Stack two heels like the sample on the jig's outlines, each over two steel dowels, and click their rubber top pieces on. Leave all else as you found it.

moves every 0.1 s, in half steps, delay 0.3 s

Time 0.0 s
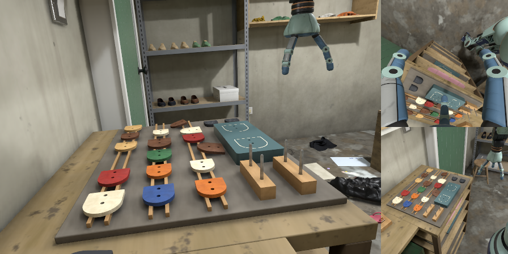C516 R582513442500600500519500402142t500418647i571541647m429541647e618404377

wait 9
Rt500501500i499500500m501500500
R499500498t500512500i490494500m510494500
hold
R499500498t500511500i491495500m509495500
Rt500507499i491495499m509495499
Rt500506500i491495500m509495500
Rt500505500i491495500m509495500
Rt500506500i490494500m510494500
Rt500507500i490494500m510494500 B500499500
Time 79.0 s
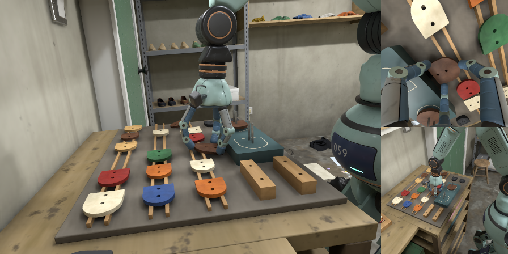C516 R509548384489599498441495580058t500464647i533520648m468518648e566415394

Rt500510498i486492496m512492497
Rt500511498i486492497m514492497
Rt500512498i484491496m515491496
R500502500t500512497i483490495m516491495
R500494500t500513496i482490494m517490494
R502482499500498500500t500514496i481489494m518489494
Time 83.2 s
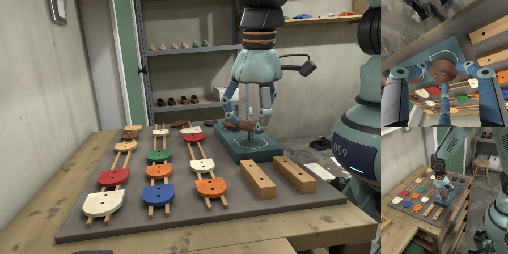C516 R532535375496599516422507438053t500463647i528517646m471518647e584406390

R500514500
R500512500
R500512500
R500512500
R500512500
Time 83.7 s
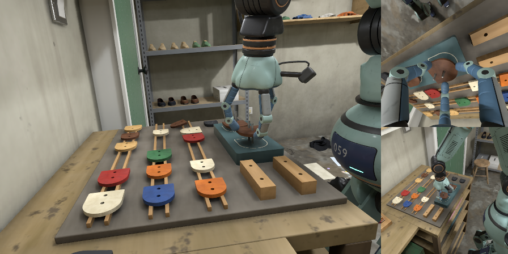C516 R532537375496599516422507438053t500463647i528517646m471518647e582407389

R500514500
R500514500
R500512500
R500510500
R500508500
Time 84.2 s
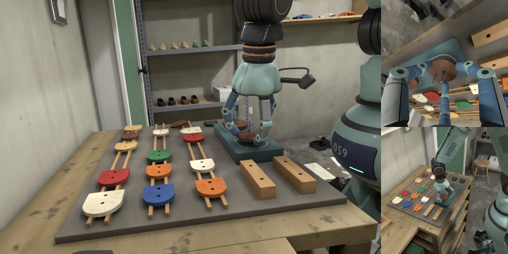C516 R532540375496599516422507438053t500463647i528517646m471518647e580408388

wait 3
Rt500516495i484490494m518488493
Rt500507498i494495498m508494497
Rt500497499i506502500m496501499
Rt500494500i510504501m492503500
Rt500493500i511505501m490504500
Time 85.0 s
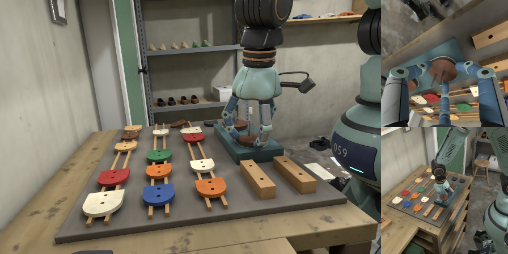C516 R532542375496599516422507438053t500463647i528517646m471518647e579408388

Ri510505501m493504500
Rt500498500i509505501m497502500
Ri509505501
hold
Ri508505501
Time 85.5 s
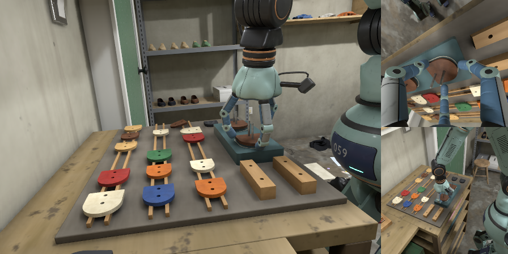C516 R532542375496599516422507438069t500456647i535520646m462522646e579408388

R500496500i508505501
R500484500
R500464500i503502501
R500442500500502500500i496498500
R493436495498508501500i494497500
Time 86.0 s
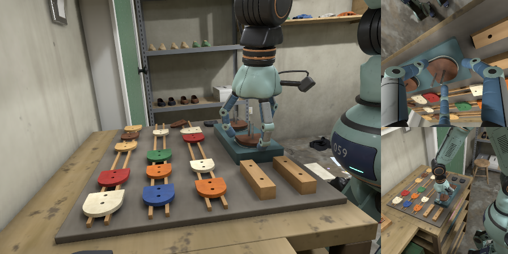C516 R532540375496599516422507438076t500456647i543525647m462522646e580408388

R475446485496516502500
R456466473496522502500i497498500
R437484462497528504500
R428496457495532504500
R427500455493534503500
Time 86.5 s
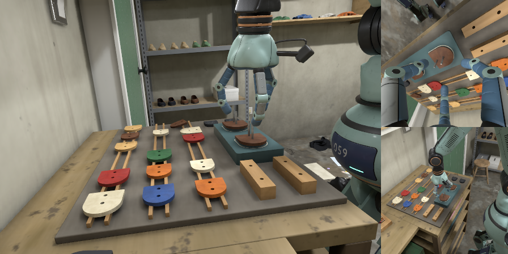C516 R527526372497599514416505447072t500456647i538522647m462522646e586405391

R427500455493534503500
R427500455493534503500
R427500455493534503500
R426500458495534503500
R428500457495532503500
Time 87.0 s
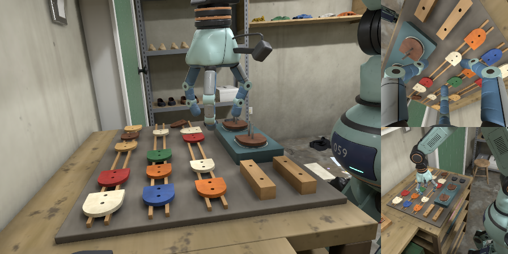C516 R507526359498599510403501475072t500456647i538522647m462522646e572413384

R428500457493532503500
R427500455495534503500
R428500457494534501500
R427502455494532501500
R425502456495534503500
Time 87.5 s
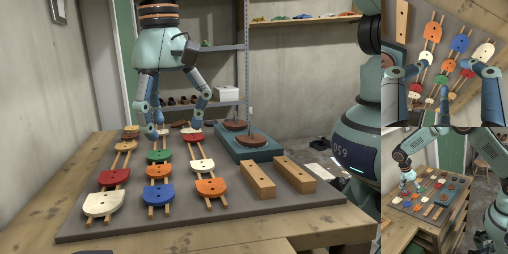C516 R487525347499600505400499508072t500456647i538522647m462522646e559425378

R430508456495530503500
R433520459495522503500
R447528468496514502500
R472528483498508501500
R491518495
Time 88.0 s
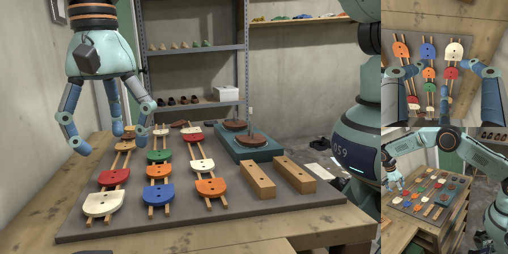C516 R468528335500600501407500536072t500456647i538522647m462522646e545446371

hold
R500502500
hold
hold
R500512500t500503500i496498499m504498500
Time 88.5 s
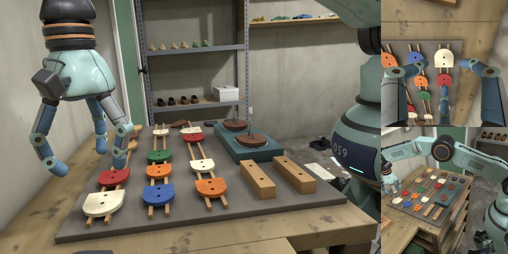C516 R464532332500600500408500539072t500456647i538522647m462522646e542453369

R502528499t500511498i486492497m514492497
R503542496t500505499i494496499m506496499
R503548496t500499500i502501500m498501500
R502552499
R500550500i505503501m495503501
R500538500
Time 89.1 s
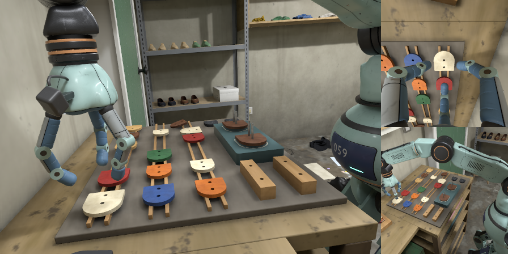C516 R465539332500600500408500539054t500463645i529517645m470517645e541456368

R500522500
R500510500
hold
hold
Rt500505500i495497500m505497500
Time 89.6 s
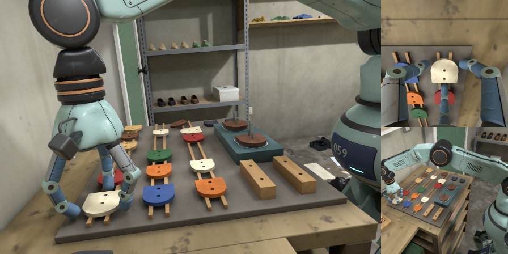C516 R465549332500600500408500539066t500459646i536520646m464521646e540459368

Rt500511500i490494500m510494500
Rt500511500i490494500
Rt500508500i493496500m510494500
Rt500504499i493496498m506496498
Rt500510496i485492494m514492494
Rt500515494i479488491m520488491
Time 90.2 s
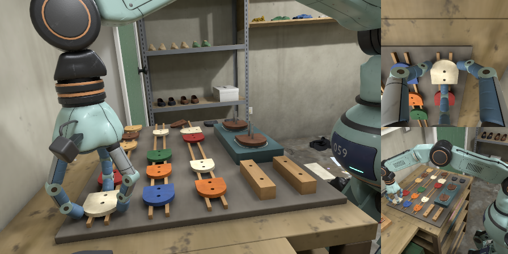C516 R465549332500600500408500539055t500465647i531518647m469518647e540459368

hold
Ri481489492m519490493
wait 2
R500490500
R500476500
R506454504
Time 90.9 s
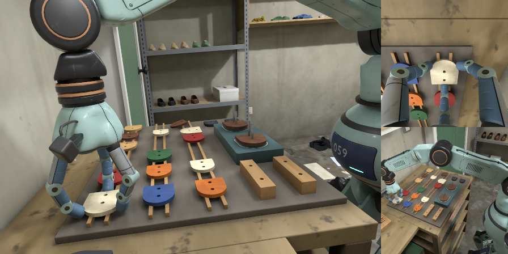C516 R465549332500600500408500539053t500465646i530517646m470517646e540459368

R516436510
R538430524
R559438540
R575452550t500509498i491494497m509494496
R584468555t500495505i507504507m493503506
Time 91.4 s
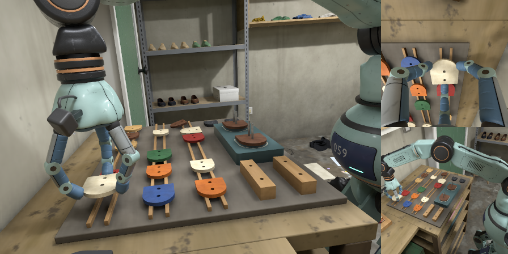C516 R468538333500600500408500539036t500472644i521513644m478514644e545447370

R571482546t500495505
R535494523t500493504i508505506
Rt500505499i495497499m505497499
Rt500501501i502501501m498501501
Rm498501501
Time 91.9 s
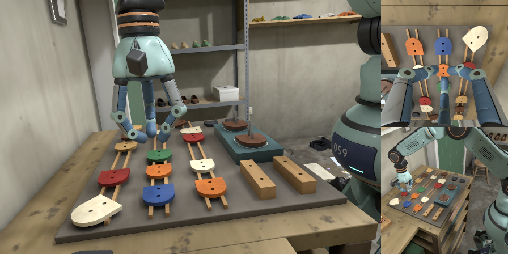C516 R486528346499600500408499539027t500476646i518510645m482510645e558426379

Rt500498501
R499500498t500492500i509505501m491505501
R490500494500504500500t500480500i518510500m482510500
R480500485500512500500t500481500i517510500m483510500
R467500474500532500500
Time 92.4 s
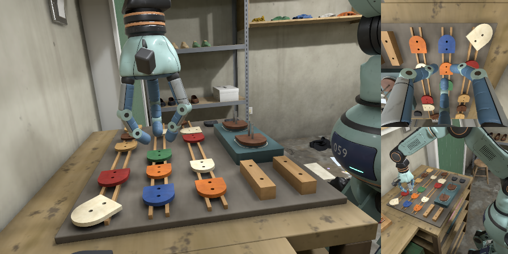C516 R486528346500600500408500539030t500477647i520511647m480511646e557427378

R457500465500550500500
R453502463500556500500
R453500463500558500500
R454500464499560503500
R454504464499562503500
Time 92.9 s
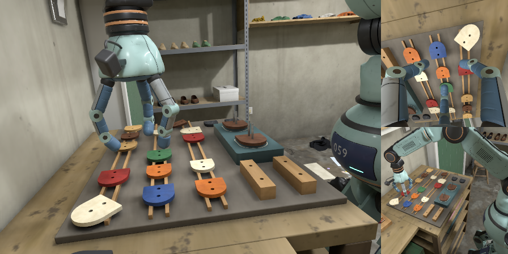C516 R478528340500600500423500563070t500457647i537521647m463521647e551436374

R454508464500558500500
R458512469500550500500
R474518479500530500500
R489516490499512503500
R496508495
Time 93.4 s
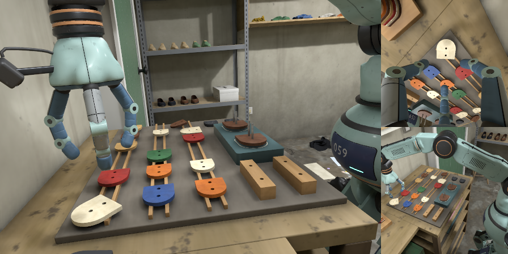C516 R467529331500600500463500593070t500457647i538522647m462522647e544451368

hold
hold
hold
R500514500t500502500i498499500m502499500
R501528497t500507499i491495498m509495498
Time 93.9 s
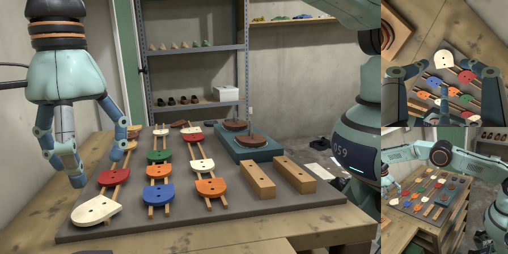C516 R463532327500600500477500597071t500457647i538522647m462522647e541459366

R501540497t500504499i495497499m505497499
R501548497t500499500i501500500m499500500
R501552497i504502501m496502501
R502548499
R500536500t500499500
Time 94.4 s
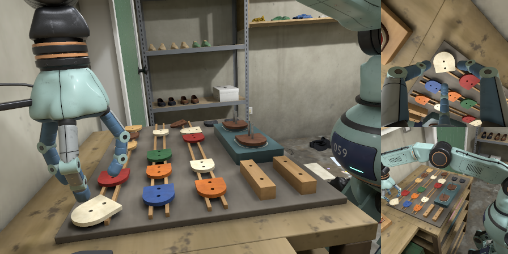C516 R463539327500600500477500597059t500462646i532518646m468518646e540460366

R500520500
R500510500
hold
hold
hold
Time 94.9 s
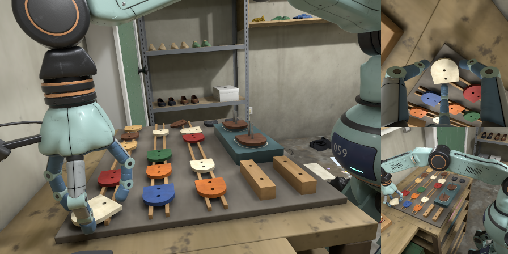C516 R464549327500600500477500597067t500458646i536520647m464520646e539464365

Rt500512500i489494500m510494500
hold
Rt500512500i489494500m510494500
Rt500502499i496498498m504498499
Rt500508497i489493495m511494496
Rt500514495i481488492m519489492
Rt500516495i480487492m521489492
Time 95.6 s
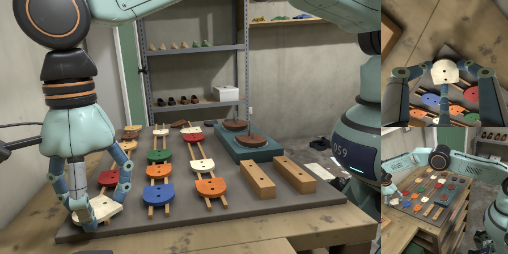C516 R464548327499600500477500597055t500465647i531518648m469518648e539464365

Rt500516495i480488492m520489492
hold
hold
R500490500m519489493
R500480500
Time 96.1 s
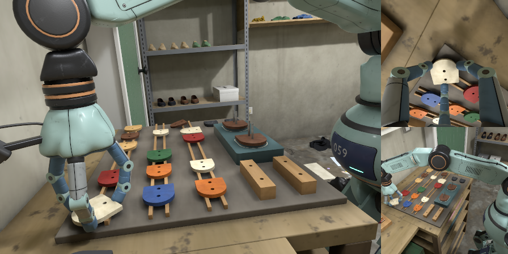C516 R464549327500600500477500597053t500465647i530517646m470517646e539464365

R504460503
R510442506500496500500
R530434521500488500500
R551438536501482497500
R566450548501478497500
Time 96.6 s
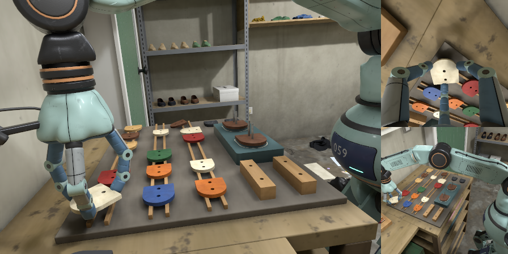C516 R464540328499600500476500597053t500465647i530517646m470517646e541459366

R575466555500474500500
R581476557500470500500
R582484558501472497500
R580492559501472497500
R582496558502472499500
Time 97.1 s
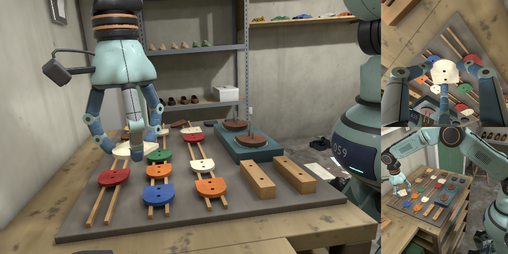C516 R482528340499600500455500589053t500465647i530517646m470517646e555430375

R582498558502472499500
R581500557501472497500i481487493
R582500558501472497500
R582500558501472497500
R582500558501472497500
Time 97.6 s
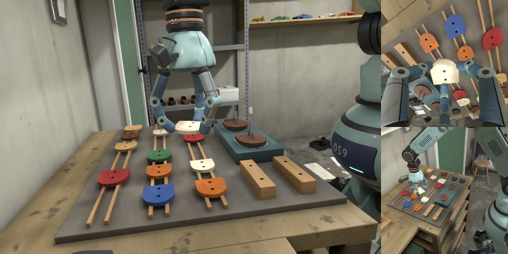C516 R502527355499600500434499576053t500465647i530517646m470517646e567416383

R579500557502474499500
R574504553500480500500
R564508545499488498500
R541512529501494497500
R520516515
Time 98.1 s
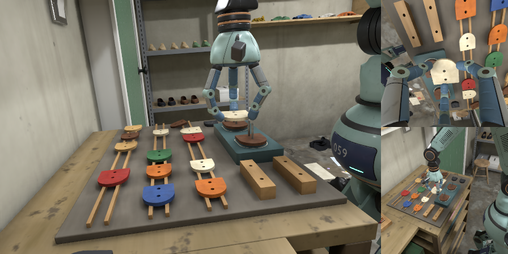C516 R526527373499600500417499555053t500465647i530517646m470517646e586404394

R507510505
hold
R500500500
hold
hold
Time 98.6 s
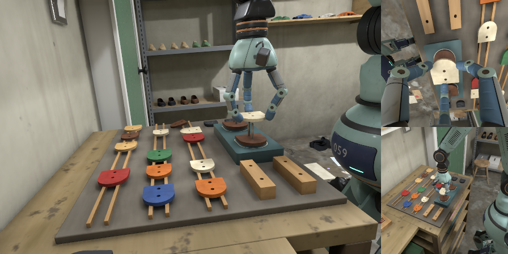C516 R532530377500600500415500553053t500465647i530517646m470517646e589403395

R500504500497498499500
R500508500495496498500
R498510501
R498510501
R500510500
R502510499
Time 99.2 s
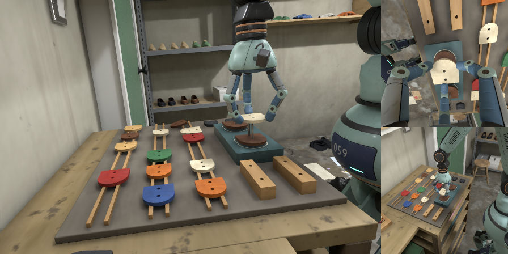C516 R532531377501600498414502551053t500465647i530517646m470517646e587404395

R500510500
R500512500
R500514500
R500512500m518488493
R500512500
